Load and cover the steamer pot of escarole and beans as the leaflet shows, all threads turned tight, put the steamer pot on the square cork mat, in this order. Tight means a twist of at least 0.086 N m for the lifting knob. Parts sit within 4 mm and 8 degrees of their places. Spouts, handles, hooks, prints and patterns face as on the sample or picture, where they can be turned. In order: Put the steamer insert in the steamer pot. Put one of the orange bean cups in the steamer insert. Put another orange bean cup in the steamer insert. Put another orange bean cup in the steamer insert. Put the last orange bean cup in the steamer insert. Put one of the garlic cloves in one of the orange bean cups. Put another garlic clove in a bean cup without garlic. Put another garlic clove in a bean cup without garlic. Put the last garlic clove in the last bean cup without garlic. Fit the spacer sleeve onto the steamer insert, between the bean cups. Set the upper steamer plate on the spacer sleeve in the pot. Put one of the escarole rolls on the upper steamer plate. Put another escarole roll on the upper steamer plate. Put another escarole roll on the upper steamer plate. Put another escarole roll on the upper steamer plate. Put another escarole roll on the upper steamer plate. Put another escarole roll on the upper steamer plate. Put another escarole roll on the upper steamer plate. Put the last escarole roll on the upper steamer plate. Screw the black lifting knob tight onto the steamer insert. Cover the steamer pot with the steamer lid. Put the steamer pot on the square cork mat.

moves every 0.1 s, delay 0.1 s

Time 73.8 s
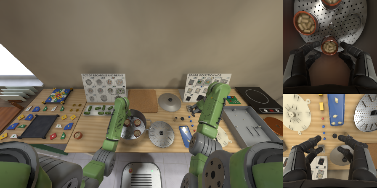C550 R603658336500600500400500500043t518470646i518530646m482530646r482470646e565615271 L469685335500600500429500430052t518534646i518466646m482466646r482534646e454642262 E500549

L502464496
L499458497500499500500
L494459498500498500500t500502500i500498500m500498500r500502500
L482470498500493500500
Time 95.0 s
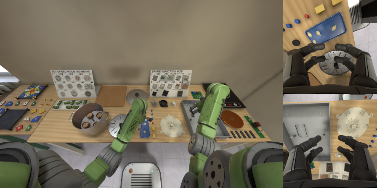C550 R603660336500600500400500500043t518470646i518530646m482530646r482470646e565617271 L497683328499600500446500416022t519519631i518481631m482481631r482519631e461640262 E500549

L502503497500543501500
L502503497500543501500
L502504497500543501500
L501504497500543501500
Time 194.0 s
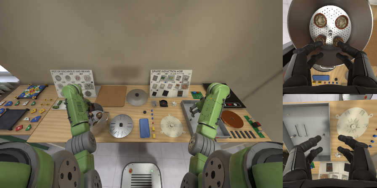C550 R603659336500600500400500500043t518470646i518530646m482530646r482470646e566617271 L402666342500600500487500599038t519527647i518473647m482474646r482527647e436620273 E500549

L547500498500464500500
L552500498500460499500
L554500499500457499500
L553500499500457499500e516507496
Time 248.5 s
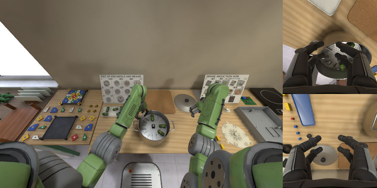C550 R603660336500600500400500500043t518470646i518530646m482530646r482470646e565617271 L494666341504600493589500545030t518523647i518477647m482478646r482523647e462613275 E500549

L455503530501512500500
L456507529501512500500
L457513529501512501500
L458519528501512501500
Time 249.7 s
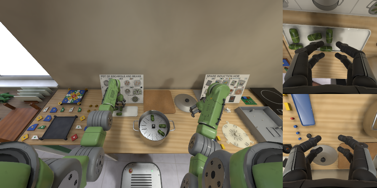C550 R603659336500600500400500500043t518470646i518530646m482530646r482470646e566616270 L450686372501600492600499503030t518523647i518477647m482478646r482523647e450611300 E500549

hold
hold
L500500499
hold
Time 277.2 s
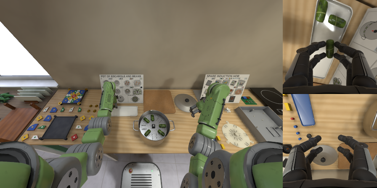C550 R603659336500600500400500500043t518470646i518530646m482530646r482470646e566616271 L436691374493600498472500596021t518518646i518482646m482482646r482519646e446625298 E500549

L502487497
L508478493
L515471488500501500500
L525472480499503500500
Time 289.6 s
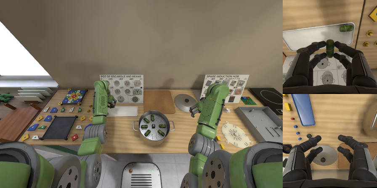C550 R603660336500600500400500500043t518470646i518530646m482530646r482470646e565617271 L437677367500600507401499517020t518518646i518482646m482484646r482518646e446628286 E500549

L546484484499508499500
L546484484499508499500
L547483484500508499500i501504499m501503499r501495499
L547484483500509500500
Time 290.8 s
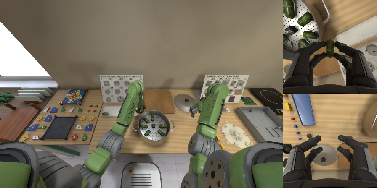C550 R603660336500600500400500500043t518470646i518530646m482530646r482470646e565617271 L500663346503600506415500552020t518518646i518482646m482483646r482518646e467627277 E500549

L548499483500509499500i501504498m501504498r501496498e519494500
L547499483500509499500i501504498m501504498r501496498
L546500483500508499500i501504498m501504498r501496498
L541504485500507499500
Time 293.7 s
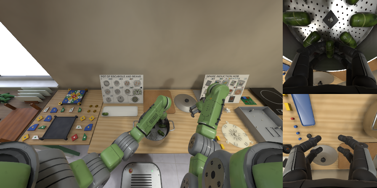C550 R602660336500600500400500500043t518470646i518530646m482530646r482470646e565617271 L536682336505600505427500569020t518518646i518482646m482483646r482518646e481630276 E500549

Li500499500m500499500r500501500
Lt500502500i500498500m500498500r500502500
Lt500502500i500498500m500497500r500502500
Lt500502500i500498500m500498500
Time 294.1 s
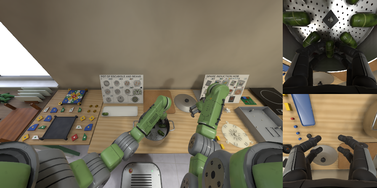C550 R602660336500600500400500500043t518470646i518530646m482530646r482470646e565617271 L536682336505600505427500569024t518520646i518480646m482481646r482520646e481630276 E500549

Lm500497500r500502500
Lt500501500
L499497499i500499501m500498500
L499493499t500501500r500501501
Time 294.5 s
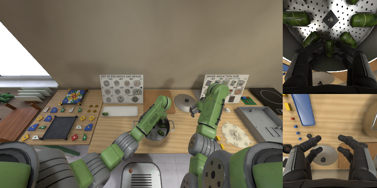C550 R602660336500600500400500500043t518470646i518530646m482530646r482470646e565617271 L536681336505600505427500569027t518522646i518479646m482478646r482522646e481630276 E500549

L499489499m500499500
L499486499i500499500
L499488499
hold
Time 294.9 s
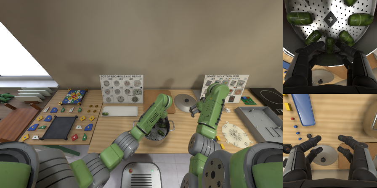C550 R602660336500600500400500500043t518470646i518530646m482530646r482470646e565617271 L536676336505600505427500569029t518522646i518478646m482478646r482522647e481628277 E500549

hold
L499499499
hold
L499496499
L499490499
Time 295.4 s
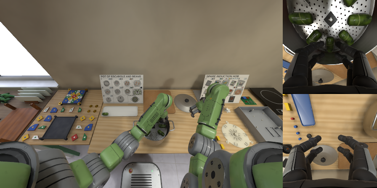C550 R602660336500600500400500500043t518470646i518530646m482530646r482470646e565617271 L536675336505600505427500569029t518522646i518477646m482478646r482522647e481628277 E500549

L498483498m500499500r500501500
L496477496
L493479496500501500500
L489487499500502500500
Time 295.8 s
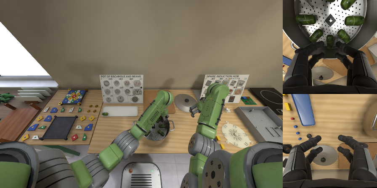C550 R602660336500600500400500500043t518470646i518530646m482530646r482470646e565617271 L534667335505600506428500570029t518522646i518477646m482477646r482523647e481626277 E500549

L481494503500504501500
L469498506500506501500
L458500508499508500500
L451500509500510500500
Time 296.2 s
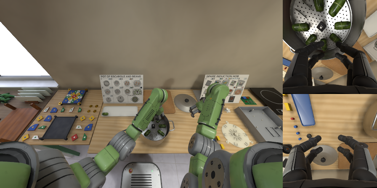C550 R602660336500600500400500500043t518470646i518530646m482530646r482470646e565617271 L522666338505600505434500575029t518522646i518477646m482477646r482523647e474626276 E500549

L449499510500511501500
L449499510500511501500
L450499510500510501500
L450500510500510501500
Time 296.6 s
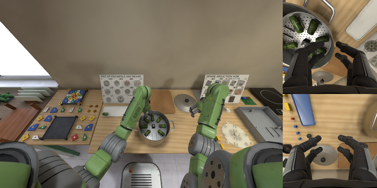C550 R603660336500600500400500500043t518470646i518530646m482530646r482470646e565617271 L501666343506600504447500585029t518522646i518477646m482477646r482523647e465627274 E500549

L450500510500511501500
L449501510500511501500
L449502510500510501500
L450504510500510500500
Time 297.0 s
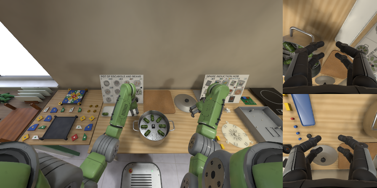C550 R603660336500600500400500500043t518470646i518530646m482530646r482470646e565617271 L479666348506600503462500592029t518522646i518477646m482477646r482523647e457626273 E500549

L450508509500511500500
L450511510500511501500
L452513510500510501500
L453515510500509501500e486497508
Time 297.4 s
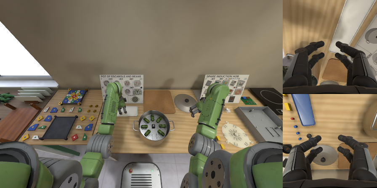C550 R603660336500600500400500500043t518470646i518530646m482530646r482470646e565617271 L457671352507600501477501597029t518522646i518477646m482477646r482523647e451625276 E500549

L453517509501510501500
L453517509501510500500
L452517509501510500500
L453516509501510501500
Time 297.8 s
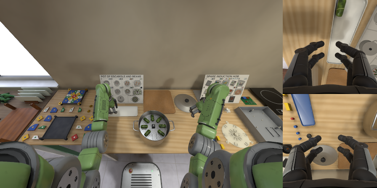C550 R603660336500600500400500500043t518470646i518530646m482530646r482470646e565617271 L434680357507600500494500600029t518522646i518477646m482477646r482523647e444624280 E500549

L455516509500509501500
L459514508500508500500
L467511506501507500500
L479507504501505501500
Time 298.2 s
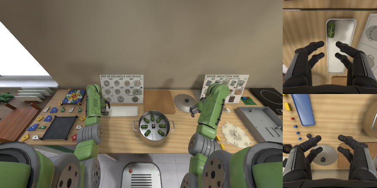C550 R603660336500600500400500500043t518470646i518530646m482530646r482470646e566617271 L418686360507600499506501600029t518522646i518477646m482477646r482523647e437623287 E500549

L489503501
hold
L500499499501500500500
L501499499
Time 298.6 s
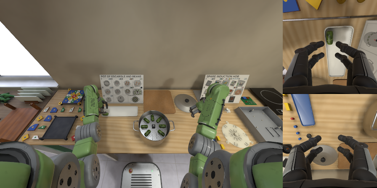C550 R603660336500600500400500500043t518470646i518530646m482530646r482470646e566617271 L416687361507600500507500600029t518522646i518477646m482477646r482523647e436623288 E500549

hold
L499503499500499500500
L498509499500498500500
L496517499500496500500
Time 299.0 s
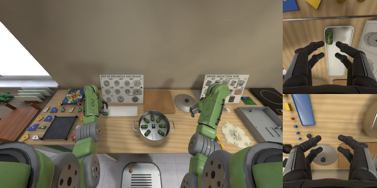C550 R603660336500600500400500500043t518470646i518530646m482530646r482470646e566617271 L416690361507600500505500600029t518522646i518477646m482477646r482523647e435623288 E500549

L495524499500494500500
L496525499500494500500
L497521499
L498517498501499500500
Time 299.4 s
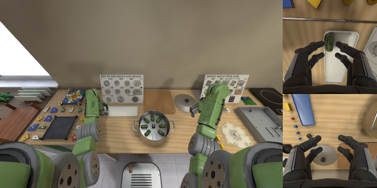C550 R603660336500600500400500500043t518470646i518530646m482530646r482470646e566617271 L414699361507600499498501600029t518522646i518477646m482477646r482523647e434626289 E500549

L500514498
L500509499
hold
hold
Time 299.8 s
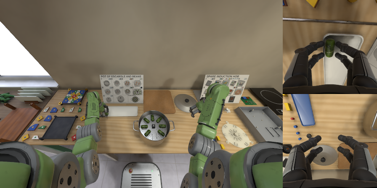C550 R603660336500600500400500500043t518470646i518530646m482530646r482470646e566617271 L414703361507600500498500600029t518522646i518477646m482477646r482523647e434627289 E500549

Lt500498500i500502500m500502500r500496499
Lt500496500i500505500m500505500r500494499
Lr500495500
Lt500496500i500499500m500505500r500496500
L500500499t500498499i500505498m500503499r500497499
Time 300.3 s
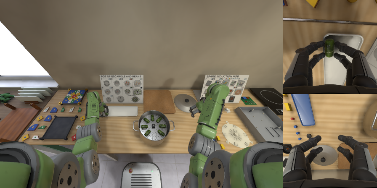C550 R603660336500600500400500500043t518470646i518530646m482530646r482470646e566617271 L414703361507600500498500600025t518520647i518478647m482480647r482518647e434627289 E500549

Lt500497499i500507498m500505498r500495498
L500499499t500498499m500504498r500497498
L500495499t500499499i500506498m500503498r500499499
L500490499m500502499
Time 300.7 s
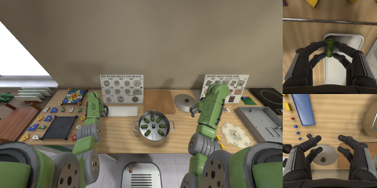C550 R603660336500600500400500500043t518470646i518530646m482530646r482470646e566617271 L414702361507600500498500600023t519520646i518480646m482482645r482518646e434627288 E500549

L500481499t500498499i500503499
L500475499i500502500
L500477499
L500484499
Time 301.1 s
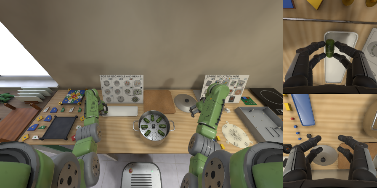C550 R603660336500600500400500500043t518470646i518530646m482530646r482470646e566617271 L414694361507600501498500600023t519519646i518480646m482482645r482518646e435625287 E500549

L500491499m500501500r500498500
hold
hold
hold
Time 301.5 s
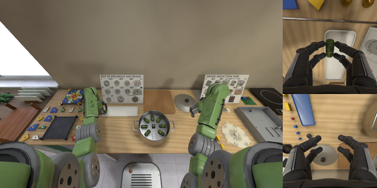C550 R603660336500600500400500500043t518470646i518530646m482530646r482470646e566617271 L414692361507600500498500600023t519519646i518480646m482481646r482517646e435625287 E500549

hold
hold
L501500499
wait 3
L500493499
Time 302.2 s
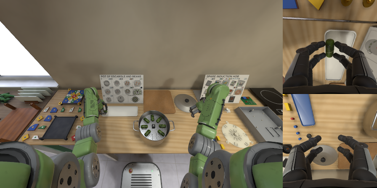C550 R603660336500600500400500500043t518470646i518530646m482530646r482470646e566617271 L414692361507600500498500600023t519519646i518480646m482481646r482517646e435625288 E500549

L502486498
L509478494500503500500
L518473490500507500500
L530475484500512501500i500503499
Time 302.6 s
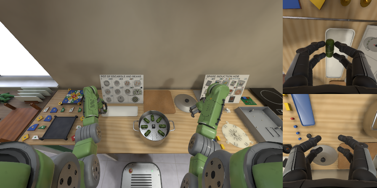C550 R603660336500600500400500500043t518470646i518530646m482530646r482470646e566617271 L417685359507600500501499600023t519519646i518480646m482481646r482517646e437624285 E500549

L539480479500516501500t500496499i500504498m500504499r500497499
L544482477499518500500i500505498r500496499
L544483477499518500500
L544483477499518500500i500505499e516493479
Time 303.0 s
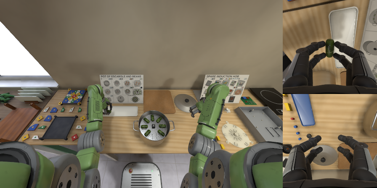C550 R603660336500600500400500500043t518470646i518530646m482530646r482470646e565617271 L433676351505600499524499597022t519518646i518481646m482482646r482517646e445624275 E500549

L544483477499518500500e515491480
L544484477499518500500e513492482
L544484477499518500500e511492483
L544485477499518499500
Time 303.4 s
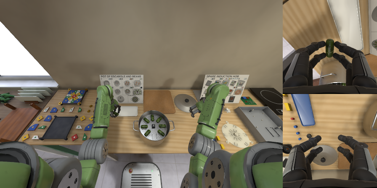C550 R603660336500600500400500500043t518470646i518530646m482530646r482470646e565617271 L455668341504600498552500585021t519518646i518481646m482482646r482516646e451620266 E500549

L544487477499518499500e509499487
L545489476499518500500
L546492476499519500500
L546496476499519499500e508501492
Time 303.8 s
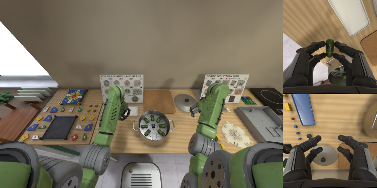C550 R603659336500600500400500500043t518470646i518530646m482530646r482470646e565616271 L474663331502600497573501568021t519518646i518481646m482482646r482516646e454618260 E500549

L546498476499518499500e508503494
L546499475499518499500e509501496
L546499475499519499500e509499497
L545500476499519499500
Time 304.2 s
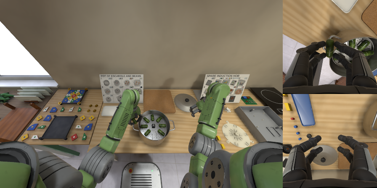C550 R603658336500600500400500500043t518470646i518530646m482530646r482470646e565616271 L492662322501600495587501549021t519518646i518481646m482482646r482516646e458618258 E500549

L545500476499518499500
L545500476499518499500
L544501476499518499500
L539505479499516498500
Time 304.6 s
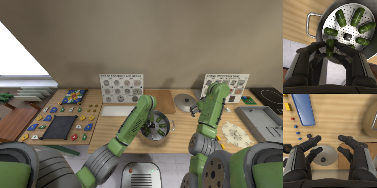C550 R603659336500600500400500500043t518470646i518530646m482530646r482470646e565616271 L514662311499600494598502519021t519518646i518481646m482483646r482516646e464618259 E500549

L532511483499513498500
L519522489499509499500
L508530494
L502526498500501499500
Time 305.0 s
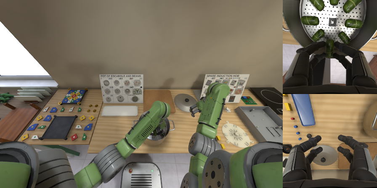C550 R602659336500600500400500500043t518470646i518530646m482530646r482470646e565616271 L524669306499600492600501505021t519518646i518481646m482483646r482516646e468622259 E500549

L499517499
L499508499
hold
L499499499
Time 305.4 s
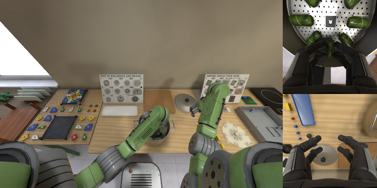C550 R603659336500600500400500500043t518470646i518530646m482530646r482470646e565616271 L524676306500600493600501505021t519518646i518481646m482483646r482516646e468625259 E500549

hold
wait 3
L498499499
hold
hold
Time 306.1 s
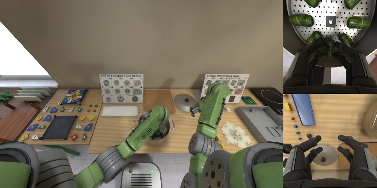C550 R603659336500600500400500500043t518470646i518530646m482530646r482470646e565616271 L524676306500600493600500505021t519518646i518481646m482483646r482516646e467625259 E500549

hold
L499503497
L498506495
L498507496501500499500
L499507497
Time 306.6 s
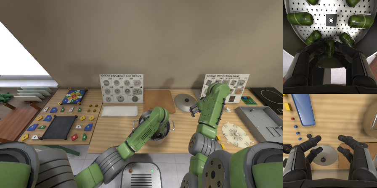C550 R603659336500600500400500500043t518470646i518530646m482530646r482470646e565616271 L524678305500600493600500505021t519518646i518481646m482483646r482516646e467626258 E500549

L499507497
L499506498i500503499r500498499
Lt500499500i500501500m500501500r500499500
L499501500t500501500i500499500m500499500r500501500
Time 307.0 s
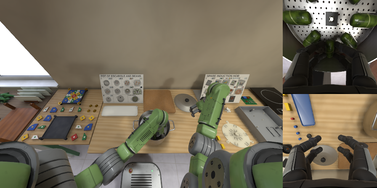C550 R603659336500600500400500500043t518470646i518530646m482530646r482470646e565616271 L524681304501600493600500505022t519518646i518481646m482482646r482517646e466628257 E500549

Lt500502500i500499500m500498500r500501500
Lt500502500i500498500m500498500r500502500
hold
L499498498m500499500r500502500
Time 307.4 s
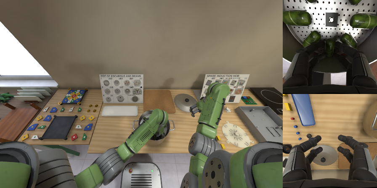C550 R603659336500600500400500500043t518470646i518530646m482530646r482470646e565616271 L524681304501600493600500505025t519520646i518479646m482481646r482518646e466628257 E500549

L499495498t500501500i500499500m500498500r500503500
L499491499i500499500r500503500
L499487499t500502501m500498501r500503501
L499486499
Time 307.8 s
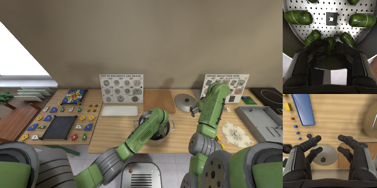C550 R603659336500600500400500500043t518470646i518530646m482530646r482470646e565616271 L524676304501600493600499505028t519522646i518478646m482478646r482522646e466626257 E500549

L499491499
hold
hold
L499504500
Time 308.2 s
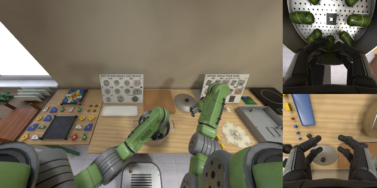C550 R603659336500600500400500500043t518470646i518530646m482530646r482470646e565616271 L524675304501600493600500505029t519523647i518478646m482478647r482522647e466625258 E500549

L499508501
L500509502499499500500
L500508502
L499508500
